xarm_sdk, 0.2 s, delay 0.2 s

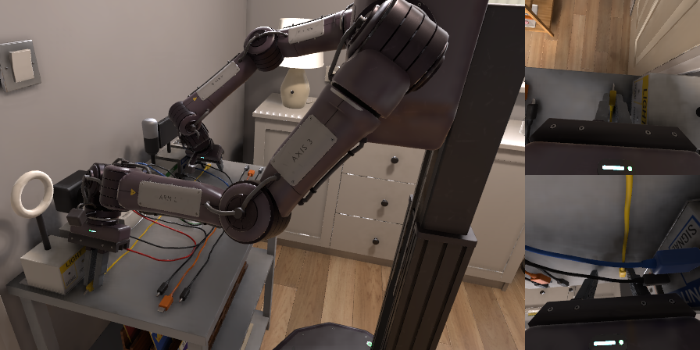R 543 -311 16, -1 -63 -77, 100 -2 0, 53. L 577 278 15, 1 42 -91, 100 -2 0, 11. Base. Camera 125 759 567, 19 -87 -45, -97 -24 5
right.set_servo_cartesian([542.8, -310.9, 15.6, -180.0, 39.2, 88.8])
right.set_gripper_position(407)
left.set_servo_cartesian([576.9, 278.3, 15.1, -180.0, -25.1, 88.8])
left.set_gripper_position(84)
base.move(0.0, 0.0, 0.0)

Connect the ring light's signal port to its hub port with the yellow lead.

right.set_servo_cartesian([542.9, -311.6, 12.7, -179.9, 39.1, 88.8])
right.set_gripper_position(0)
left.set_servo_cartesian([577.1, 278.4, 14.1, -179.9, -25.1, 88.7])
left.set_gripper_position(0)
base.move(0.0, -0.1, 0.0)
